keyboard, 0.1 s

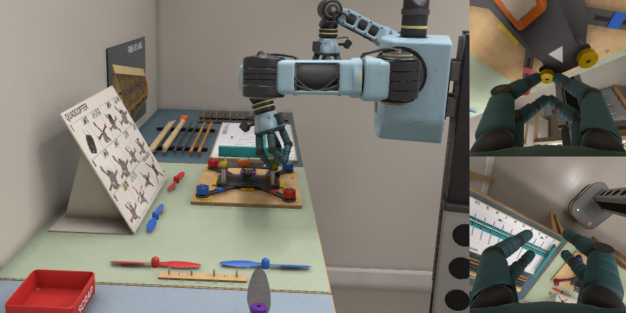R 299 255 1961, 0 100 0, 45 0 -89, 42, tips 19 -29 131, 19 29 131, -19 29 131, -19 -29 131. L 125 421 1550, 28 93 -22, 61 0 79, 14, tips 19 14 130, 19 -16 131, -19 -5 127, -19 5 127. Base. Camera 509, 1 26 97, 100 -2 0

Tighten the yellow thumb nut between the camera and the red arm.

L> a1 e3 x14
